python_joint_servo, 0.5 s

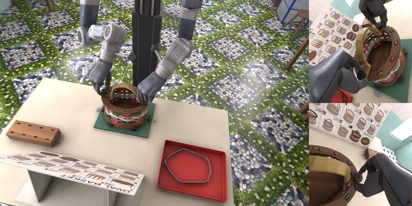R joints 22 14 -64 111 -22 -102 61, 413 -91 149, 0 0 -100, 90 -44 0, 9, tips 14 29 124, 16 64 125, 6 43 65, -10 41 58, -21 40 53. L joints 7 7 -13 111 24 -88 -34, 418 94 149, 0 0 -100, -70 72 0, 9, tips 17 -30 124, 15 -64 125, 6 -43 64, -10 -40 58, -21 -41 53. Torso joints 660. Base. Camera 977 170 813, -63 -5 -77, -16 98 7
right.servo_j([0.387, 0.241, -1.119, 1.934, -0.385, -1.773, 1.068])
right.gripper.move(0.009)
right.move_thumb(0.014, 0.029, 0.124)
right.move_index(0.016, 0.064, 0.125)
right.move_middle(0.006, 0.043, 0.065)
right.move_ring(-0.010, 0.041, 0.058)
right.move_little(-0.021, 0.040, 0.053)
left.servo_j([0.124, 0.115, -0.227, 1.938, 0.423, -1.528, -0.595])
left.gripper.move(0.009)
left.move_thumb(0.017, -0.030, 0.124)
left.move_index(0.015, -0.064, 0.125)
left.move_middle(0.006, -0.043, 0.064)
left.move_ring(-0.010, -0.040, 0.058)
left.move_little(-0.021, -0.041, 0.053)
torso.move(0.660)
base.move(0.000, 0.000, 0.000)

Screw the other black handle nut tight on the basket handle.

right.servo_j([0.230, 0.330, -1.053, 1.858, -0.388, -1.932, 1.328])
right.gripper.move(0.000)
right.move_thumb(0.018, 0.042, 0.121)
right.move_index(0.017, 0.052, 0.122)
right.move_middle(0.006, 0.044, 0.063)
right.move_ring(-0.011, 0.042, 0.056)
right.move_little(-0.021, 0.041, 0.051)
left.servo_j([0.154, 0.179, -0.213, 1.871, 0.559, -1.619, -0.801])
left.gripper.move(0.000)
left.move_thumb(0.015, -0.044, 0.120)
left.move_index(0.018, -0.052, 0.121)
left.move_middle(0.006, -0.044, 0.063)
left.move_ring(-0.010, -0.041, 0.057)
left.move_little(-0.021, -0.042, 0.051)
